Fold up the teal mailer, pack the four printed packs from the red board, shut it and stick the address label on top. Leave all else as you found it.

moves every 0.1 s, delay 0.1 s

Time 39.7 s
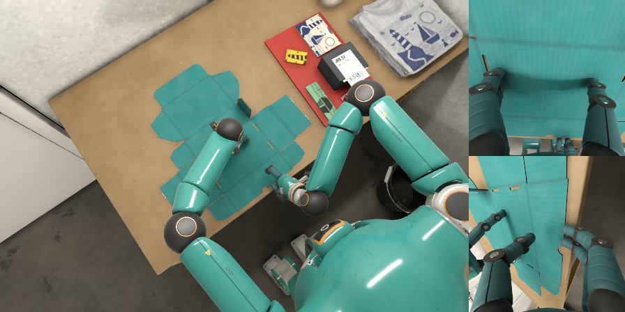C575 R532770301463582545551558437040t500473646i512531647m488530647e583700340 L497774322499600502578499562126t500574646i512426647m488425646e473693255

R494496509504501504500i500491499m500487498 Lt500500499i500503501
R493493509504501504500i500489499m500486497 Lm500503502
R493491509504501503500i500488498m500484497e497492499
R492489509504501503500i500487497m500483496e497490499
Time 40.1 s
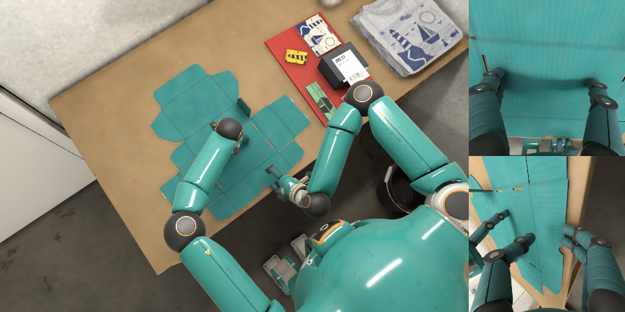C575 R532768301462579547550561438041t500473646i512531648m488531648e583700339 L497774323499600502578500563126t500575645i512426646m488425646e473693255

R491488510504500504500i500486497e499491500
R490487511504500504500i500486497m500482495 Lm500504501
R488486514i500485496m500482495 Lt500499501
R486486516503501503500i500485496m500482495
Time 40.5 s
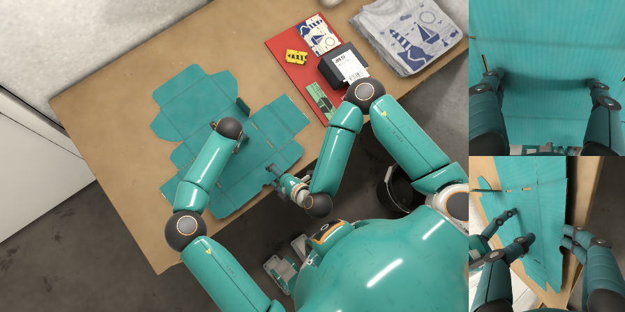C575 R531764302460577549549564440040t500473646i512530648m488530648e582696339 L497774323499600502578500563126t500575645i512426646m488425646e473693255

R486488517i500484496m500489497 Lm500505502
R484489519i500479496m500506502 Lt500497501
R482490522501501502500i500475495m500511503 Lt500497501
R484497522498500499500i500489498m500511503 Lt500497502
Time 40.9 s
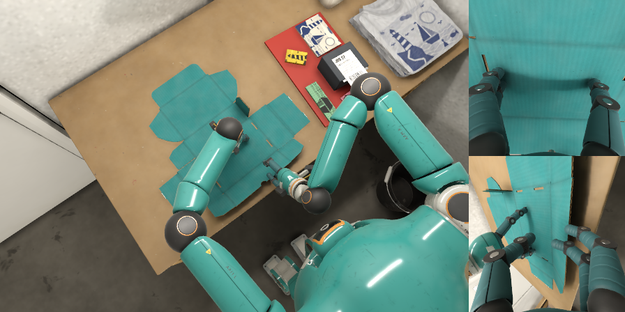C575 R528757306460576551548565441031t500473646i512528646m488515644e584691341 L497774323499600502578500563126t500576645i512426646m488425646e473693255

R488500520495499497500i500506502e512490506 Lt500496502
R489502523494500496500i500511503 Li500504502m500506503
R490505526495500497500i500510502 Lt500496502
R493507524499500500500 Lt500496502m500507503
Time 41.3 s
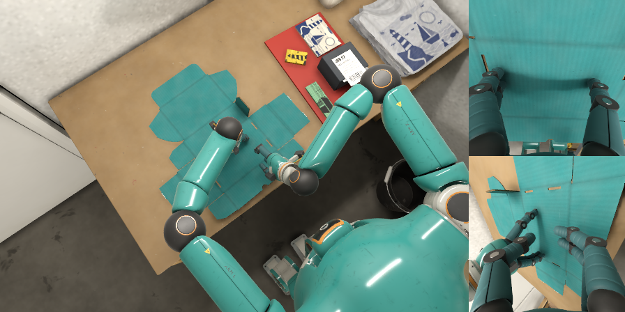C575 R522757315463581546550559437033t500473646i512521646m488525647e589687343 L497774323499600502578500563126t500576645i512425646m488425646e473693255

R496508521504500503500 Li500505502
R498507517506500504500 Lt500496502
R499506512506500505500
R504495505503500502500 Lt500495502m500508503
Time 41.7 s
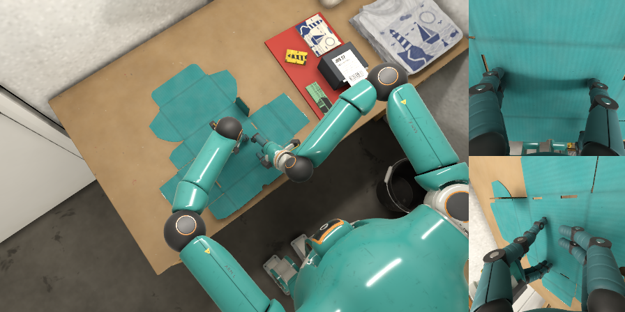C575 R520760324461578549548563439036t500473646i512526646m488526647e593689345 L497774323499600501578500563126t500576645i512426647m488425646e473693255

R511481499498500498500e511481504 L502520495
R514474497495500496500e514474504
R513476496494500496500e514477503
R508485497496500497500
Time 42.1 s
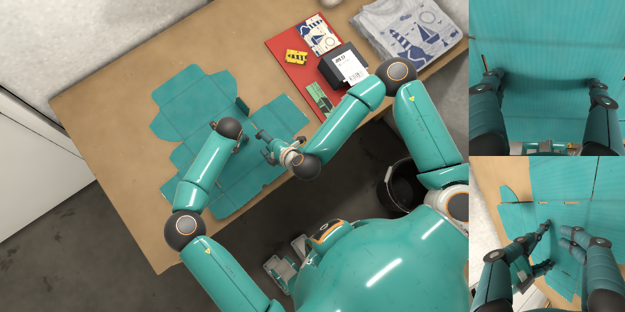C575 R525752324462579548549561438036t500473646i512526646m488526647e598681347 L497774323499600502578500563126t500576645i512425646m488425646e473693255

R503494500 Li500505502m500509503
hold
Lt500495502
Li500506502m500510503
Lt500494502
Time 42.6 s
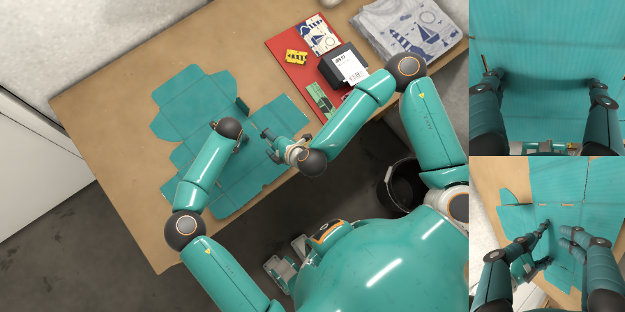C575 R527749323463581546550559437036t500473646i512526646m488526647e599680347 L497774323499600502578500563126t500576645i512425646m488425646e473693255

hold
R499501501
Lm500511504
hold
Lt500493503
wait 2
R499501501e504513503 Li500507503m500512505
Re506524503
Re506527503
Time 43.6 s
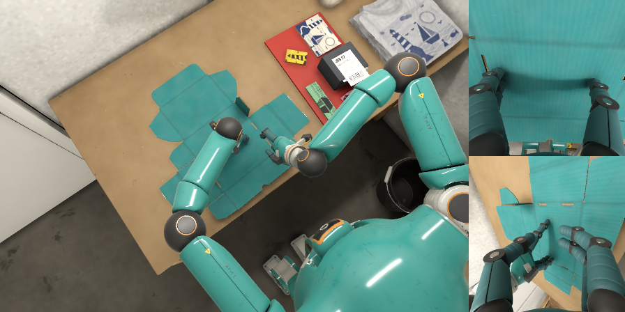C575 R527749323463581546550559437036t500473646i512526646m488526647e600682347 L497774323499600502578500563126t500576645i512425646m488425646e473693255

Re506526502
R502503496499499499500e503523501 L502518494t500492503m500513504
R507505485496499497500 L503516493
R512509475494499495500 L506514490
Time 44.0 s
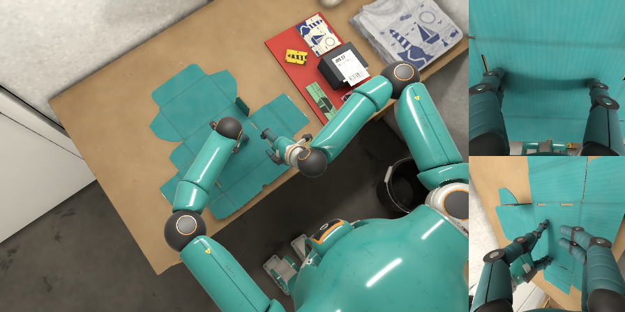C575 R527749323464582545551558436036t500473646i512526646m488526647e602693348 L497774323499600501578500563126t500576645i512426647m488425646e473693255

R516509468493499494500 L509514486
R518511465492499493500 L511514484
R518512465492499493500 L512514483m500512504
R516515468494500495500 L513514482t500491504
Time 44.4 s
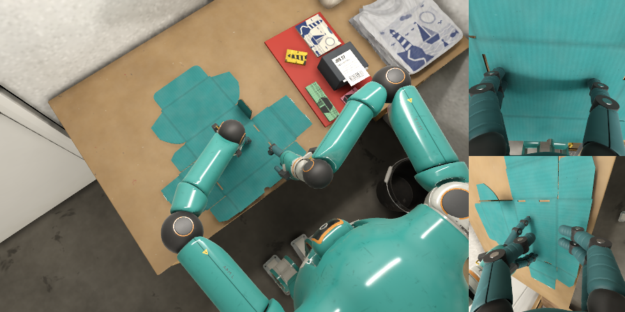C575 R534753309470588536556547432036t500473646i512526646m488526647e598697347 L499774320499600501578500562126t500576645i512427647m488426647e472692254

R512521473498500499500e487516492 L512514482
R509524479503500502500 L512514483
R507524484505500504500e486518491 L510514485m500511504
R504520490504500504500e488511493 L508514488i500505501
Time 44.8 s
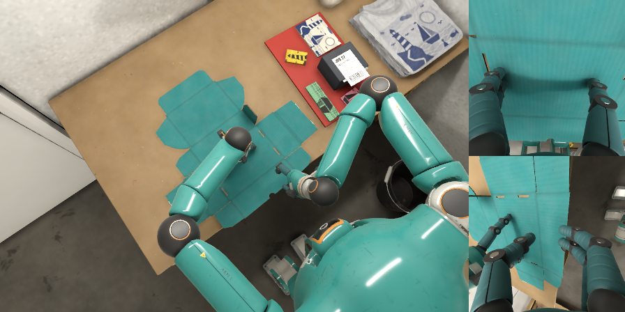C575 R540761297472590534558544431036t500473646i512526646m488526647e592704343 L503774315499600501578500562126t500575646i512427647m488427647e470691252

R501510496 L505514490
Lt500492503
L500514496i500504502
L499514497
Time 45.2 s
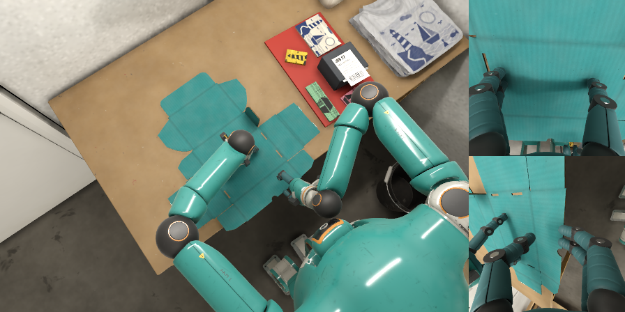C575 R541766295469588537556548433036t500473646i512526646m488526647e589707341 L505774314499600501578500562126t500575646i512428647m488427647e470691252

L499514497i500503502m500510504
Lt500493502i500503501
Lm500510503
Li500503501
hold
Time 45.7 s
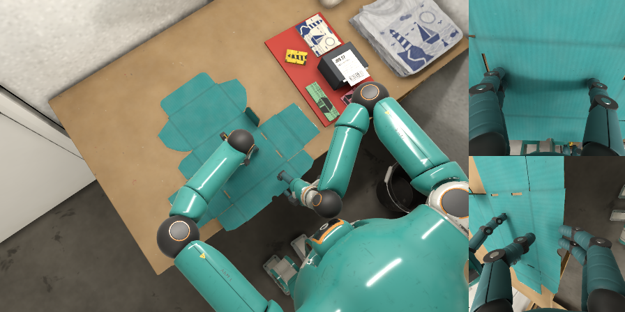C575 R541766295469588537556548433036t500473646i512526646m488526647e589707341 L505774314499600501578500562126t500575645i512427647m488426647e470691252

hold
R500500500 Li500502501
hold
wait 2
R501509499498500498500 Li500502501m500510503
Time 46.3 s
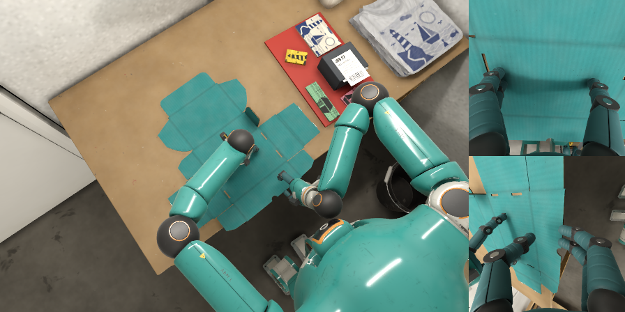C575 R542766294469588537556548433036t500473646i512526646m488526647e589707341 L505774314499600501578500562126t500575645i512427647m488426647e470691252

R502517497497501497500
R501521499499501499500
R499520502502500501500
R495513507504500503500
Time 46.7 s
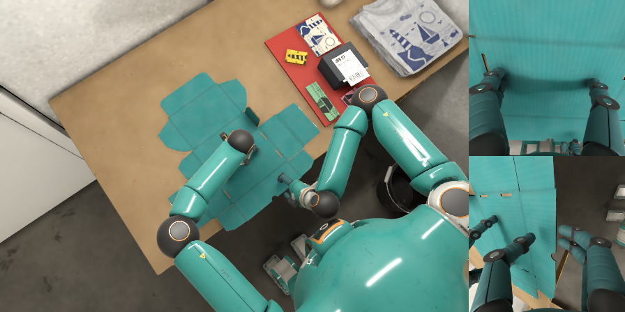C575 R542771294471589535556546431036t500473646i512526646m488526647e590711341 L505774314499600501578500562126t500575645i512426647m488426646e470691252

R492505510504500503500
R492495510504500503500 Li500502501m500509504
R493487509e498488503
R492482508499500500500e500482505 Lt500493503i500501500
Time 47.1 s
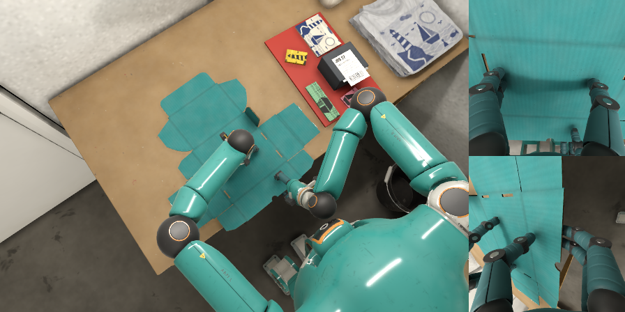C575 R540774297467585541554552434036t500473646i512526646m488526647e590712340 L505774314499600501578500562126t500575645i512426647m488426646e470691252

R490480509496500497500 Lt500493503
R486479512493500494500
R482480515492500493500i500497500 Lm500509503
R478482519494500496500i500494500m500495499 Li500501501
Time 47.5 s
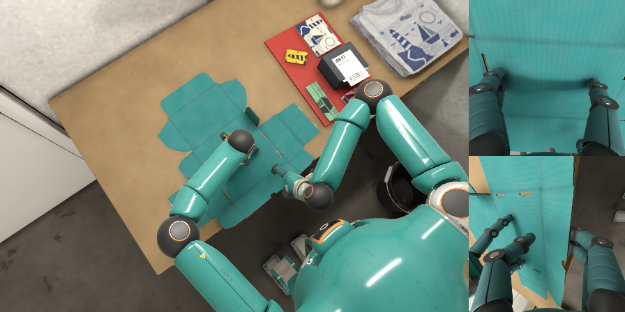C575 R535765301473590535557544431041t500473646i512531647m488531647e592701343 L505774314499600501578500562126t500575646i512426646m488426647e470691252

R478485523498500500500m500494499 Lt500493503
R483490524504500505500i500492499m500493498
R488496523510500509500i500491499m500492498 Lm500509503
R493501522513501510500i500490498m500491498e504500502
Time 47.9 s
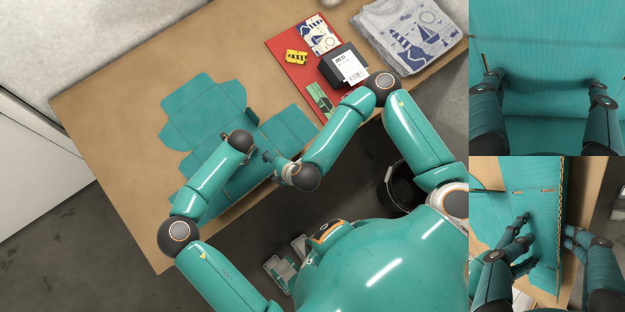C575 R529759308472590534558544431040t500473646i512531648m488530647e594698345 L505774314500600501578500562126t500575646i512426647m488426647e470691252

R497504521513501510500
R498506518511500509500i500491498m500493499 Lm500509502
R500504514508500506500 Lt500493502i500501500
R506492506503500502500m500502501
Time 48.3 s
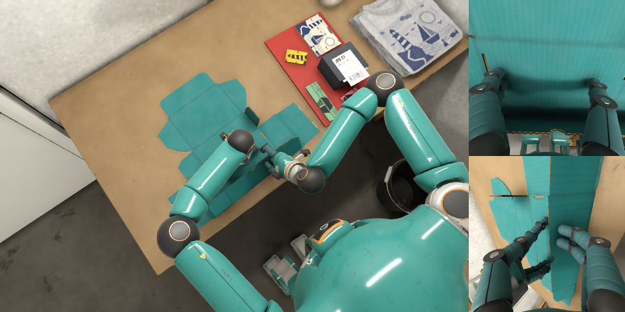C575 R527760316460578548550563440034t500473646i512525646m488523646e596699345 L505774314499600501578500563126t500575646i512426647m488426647e470691252

R512479499498500498500m500504501 Lt500494502
R514475497495500496500i500499500m500505501
R513478497495500496500e509479504
R507487498497500497500i500503501 Lm500509504
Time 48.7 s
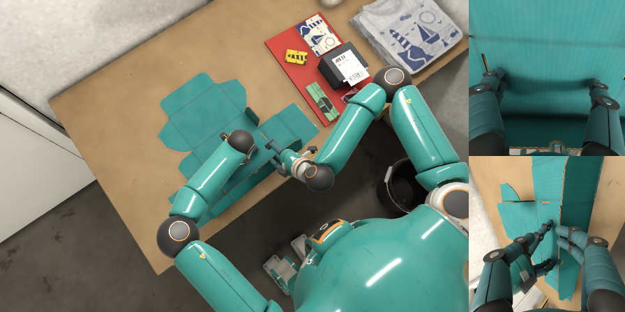C575 R531752317461579548550562439033t500473646i512521646m488525646e600694347 L505774314499600501578500562126t500575645i512426646m488426646e470691252

R502496500i500505501 Lt500493503
hold
R499501501
Li500501501
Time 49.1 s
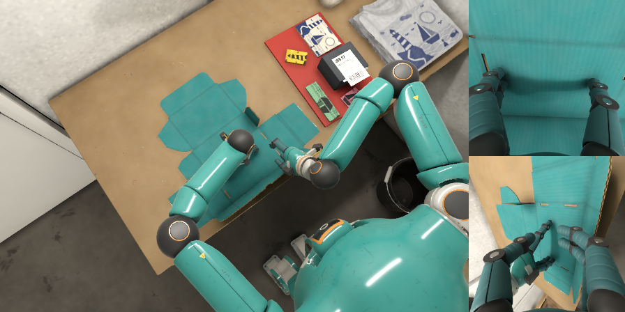C575 R534749316463581546552559438035t500473646i512524647m488526647e601691348 L505774314499600501578500562126t500575645i512426646m488426647e470691252

hold
R500501501500499500500t500495500i500505500m500505500 L499514497
R502500501500495500500t500487500i500514500m500513500 L497513499
R504500501500490501500t500487500i500514500m500514500 L495513501
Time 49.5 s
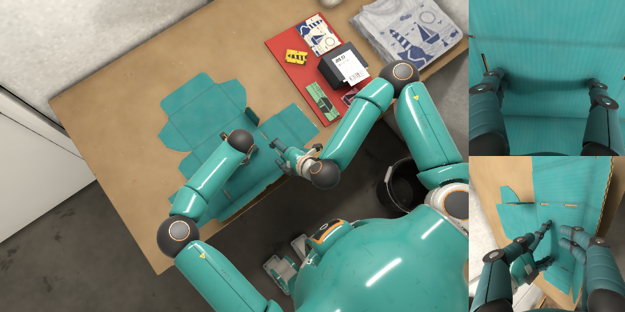C575 R534749316462581545552559439040t500471646i512528647m488528647e601691348 L505774314500600501578500562126t500575646i512426647m488426647e470691252

R506500502500486501500m500510500 L491513506m500509503
R507501503500484501500 L488513509
R505501503500486501500 L489513508
R503500502500490501500 L492513505
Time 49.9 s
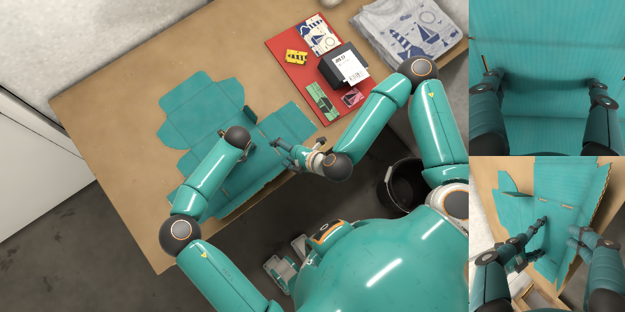C575 R537749316452580537563560451062t500460646i512540647m488539647e611689350 L503774316500600500578500562126t500575646i512425647m488426647e471692253

R503500501500492500500 L493513503
R503501501500492500500 L493513503
R501501500499492500500e517511500 L493513504
R499501500499492501500e522542497 L493513504i500503501
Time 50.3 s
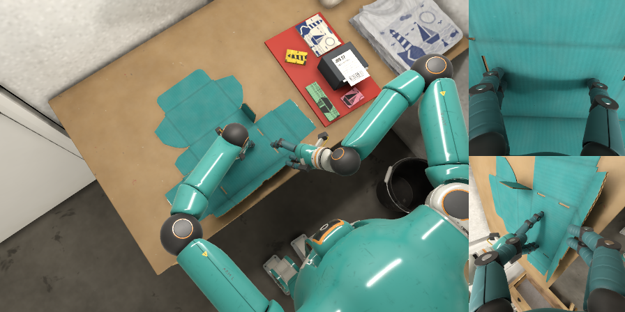C575 R538748316448580530569560460063t500459646i512540647m488540647e619688351 L502774318500600500578500562126t500575646i512425647m488426647e471693253

R502501503500492501500e529565492 L493513504
R506501506501491500500e532572485 L494513503m500508504
R506501505501489501500e530554483 L494513503
R505501504500487501500e527524488 L494513503
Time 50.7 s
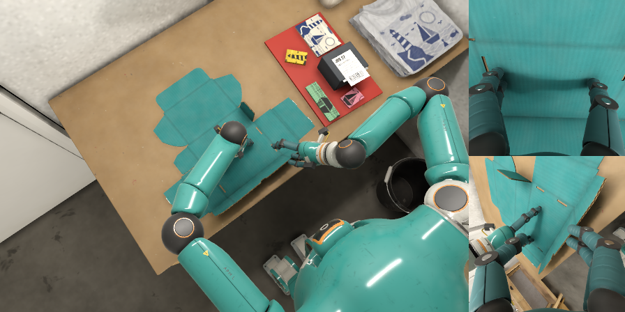C575 R540748316444580522573560469063t500459646i512540647m488540647e631711347 L500774319500600500578500562126t500575646i512425646m488426647e472693254

R505500503500487501500 L493513502t500494502i500504501
R505500503500486501500 L494513502m500509503
R508500503500480501500 L494513502
R511500504501474502500 Lm500508502
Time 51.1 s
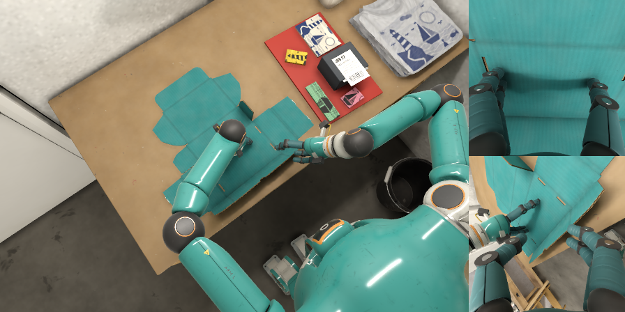C575 R543748316439579507578562490063t500459646i512540647m488540647e646712344 L500774320500600500578500562126t500575645i512426646m488426647e473693255

R511500504501473502500 L497513499
R509500504500476502500 L498513497
R506499503500480502500
R505499502500483501500 Lt500493503
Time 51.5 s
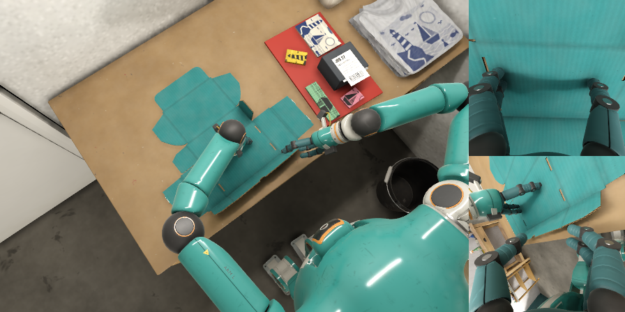C575 R548748317438577486576564515063t500459646i512540647m488540647e656704342 L500774320500600500578500562126t500575645i512426646m488426647e472693254

R504500502500487500500 Li500503502
R503501502500491500500
hold
hold
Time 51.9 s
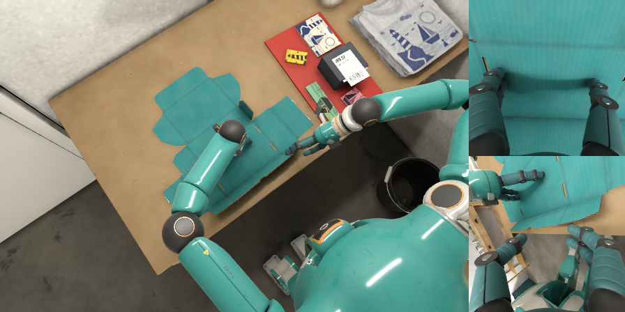C575 R550747317441577476571564528063t500459646i512540647m488540647e658701342 L500774320500600500578500562126t500575645i512426647m488426647e472693254

R499500501500500500500
Li500503501
R499501501
hold
R500508501500499500500
R501520501e501505499
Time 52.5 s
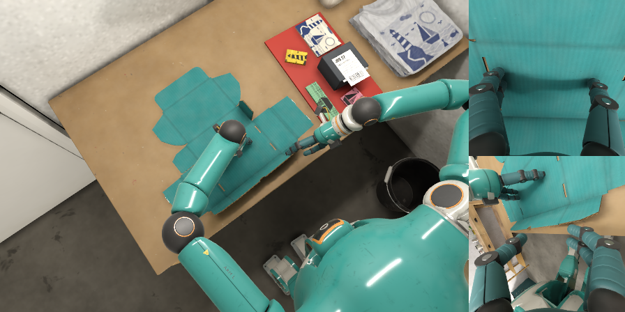C575 R550748317440577476571564529063t500459646i512540647m488540647e658701342 L499774320499600501578500562126t500575645i512426647m488426647e472693254

R501528502500498500500
R500529504500497500500
R499522509500495500500
R496512517500492500500
